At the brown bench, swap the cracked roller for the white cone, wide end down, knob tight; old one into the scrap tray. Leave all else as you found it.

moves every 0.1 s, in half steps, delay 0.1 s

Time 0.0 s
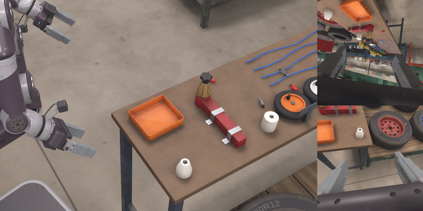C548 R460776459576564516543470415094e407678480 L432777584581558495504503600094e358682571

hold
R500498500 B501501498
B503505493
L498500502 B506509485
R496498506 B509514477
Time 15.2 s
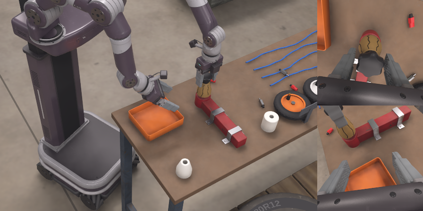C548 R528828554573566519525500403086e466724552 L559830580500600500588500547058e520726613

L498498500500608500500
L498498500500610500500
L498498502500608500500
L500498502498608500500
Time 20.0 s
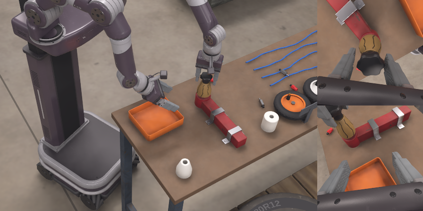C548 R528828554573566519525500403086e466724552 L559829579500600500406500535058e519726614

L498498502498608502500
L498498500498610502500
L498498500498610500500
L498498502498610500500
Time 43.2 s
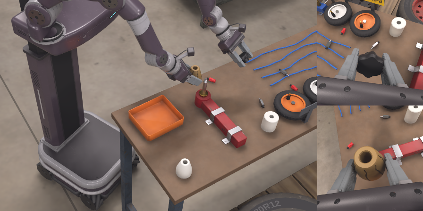C548 R546818574567568530540500408057e471720566 L599816596566568467440522423045e524721633

R421544458500512500500
R423548460500512502500
R425552460500514502500
R429556461500514500500
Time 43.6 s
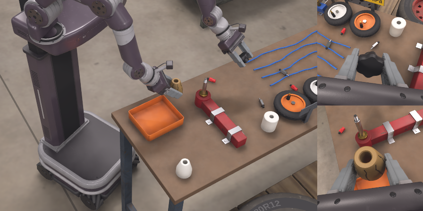C548 R529827564569568524532500405057e465724560 L599816596566568467440522423045e524721633

R439560467500512500500
R456570477500510500500
R475574490
R488566497498502500500
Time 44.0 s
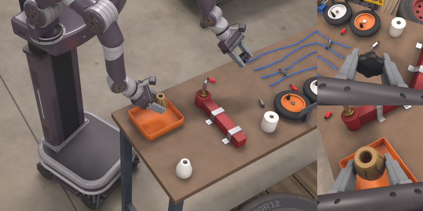C548 R517841557571568518523501403057e462735553 L599816596566568468440522423045e524721633

R494552500
R496538502
R496528502
R498514500
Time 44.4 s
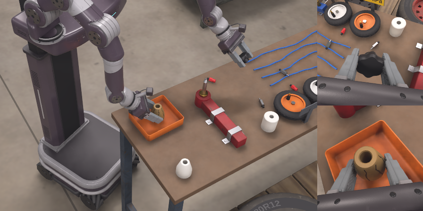C548 R515854556571568517523500403057e463747552 L599816596566568468440522423045e524721633

hold
hold
hold
R498498502500500500521
hold
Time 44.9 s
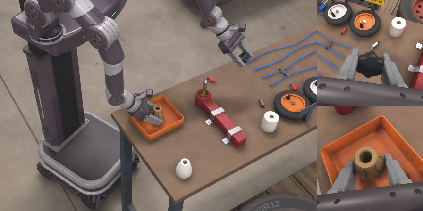C548 R515856556571568517522500403057e463749552 L599816596566568468440522423045e524721633

hold
hold
R494488498500502500500
R488468497
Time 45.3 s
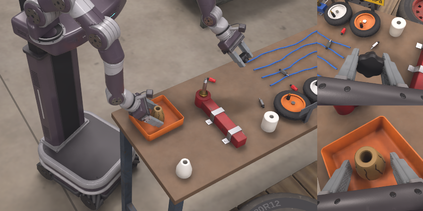C548 R516856556571568517522500403078e463749552 L599816596566568468440522423045e524721633

R483444493500504498500
R481422485500508498500
R487420465502512498500
R505432437502516496500
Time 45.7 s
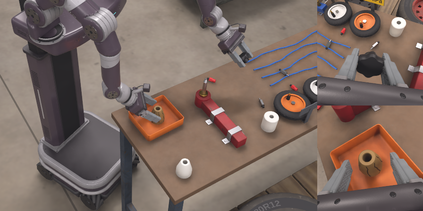C548 R512845554572568513518500402078e460738552 L599816596566568468440522423045e524721633

R521448414500522496500
R533466405500524496500
R537476403500522494500
R536482401500522494500
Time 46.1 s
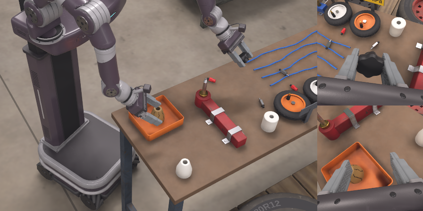C548 R516833537575566503503500400078e456730547 L599816596566568468440522423045e524721633

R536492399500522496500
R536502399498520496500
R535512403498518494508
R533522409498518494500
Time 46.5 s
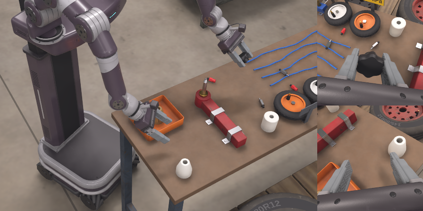C548 R525832515577563491488501401078e457734540 L599816596566568467440522423045e524721633

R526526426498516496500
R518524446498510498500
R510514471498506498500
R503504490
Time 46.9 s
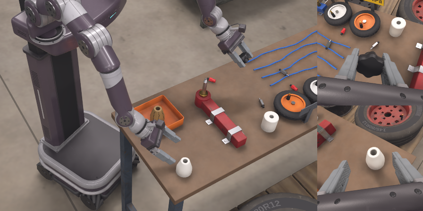C548 R531837499578561483479501402086e458744534 L599816595566568468440522423045e524721633

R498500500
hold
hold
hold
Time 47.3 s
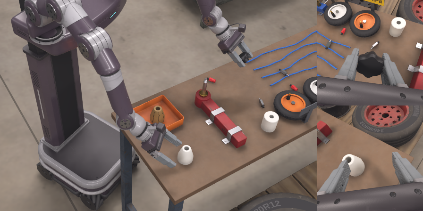C548 R531838497578560482477500403086e458745534 L599816596566568468440522423045e524721633

R507506515500498500500
R517514533500494500500
R524524544500492500500
R530532546500492500500
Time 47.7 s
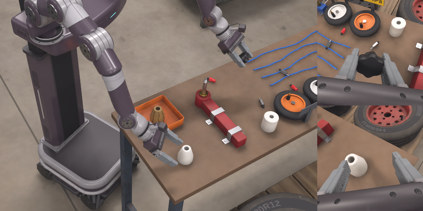C548 R533840501578560484479500402086e460747535 L599816596566568468440522423045e524721633

R527536536500494500500
R522536524500496500500
R519536513
R517536507
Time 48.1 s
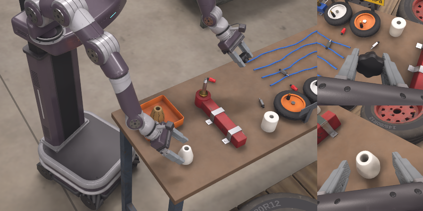C548 R540848508579560487484500401086e464755539 L599816596566568468440522423045e524721633

R512534503
R510528499
R506516500
hold
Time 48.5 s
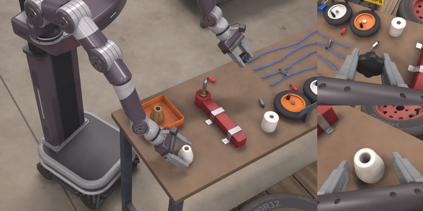C548 R543856509579560488484500401086e465764540 L599816596566568468440522423045e524721633

hold
hold
R498496502500498498482
R498496504498498498460
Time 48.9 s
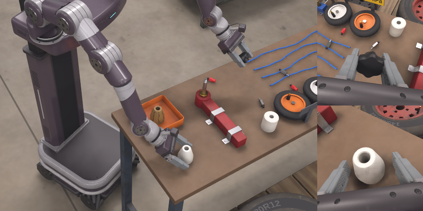C548 R544856509579560488484500401086e466765540 L599816596566568468440522423045e524721633

R498496504498498500460
R498496504500500500490
R498496502500500500490
R498494500500500500490
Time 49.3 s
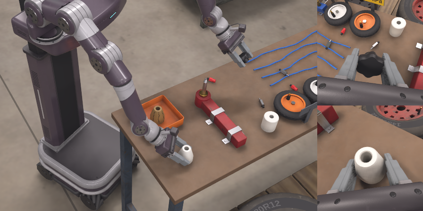C548 R544856509579560488485500401057e465765540 L599816596566568468440522423045e524721633

R498474500
R498452504
R504428520500496500500
R509412537500492500500
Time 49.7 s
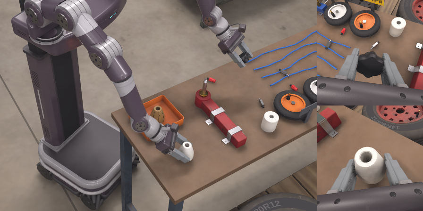C548 R544850510579560488485500401057e466760540 L599816596566568468440522423045e524721633

R515416561500488500500
R518428581500482500500
R523438590502480500500
R523444594502480500500
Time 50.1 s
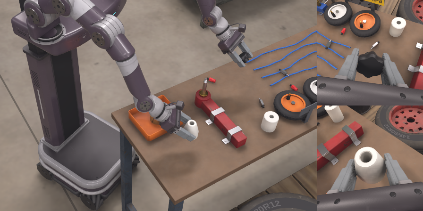C548 R547833524580560496495499400057e467743546 L599816596566568468440522423045e524721633

R524446596500480498500
R524446598500478498500
R524450600502478500500e517458539 Le500502500
R524456600502478500500
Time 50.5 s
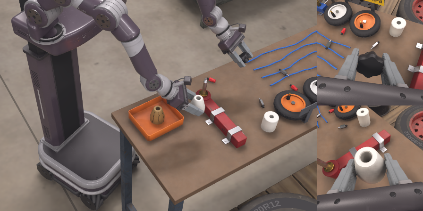C548 R553822545580560507510499400057e469732556 L599816596566568468440522423045e524721633

R524464604500478500500
R524470606500476500500
R522478605500476500500
R520486597502480500500
